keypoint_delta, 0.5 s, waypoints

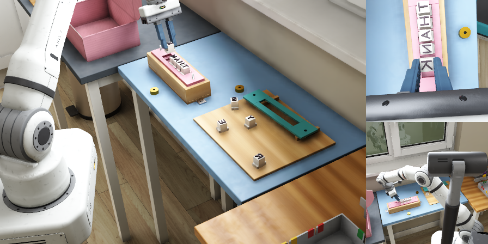R -110 768 1436, 17 94 -30, -88 0 -47, 19. Camera 877, -5 59 80, 100 9 0

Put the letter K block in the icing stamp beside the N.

R500514498495501497505501502
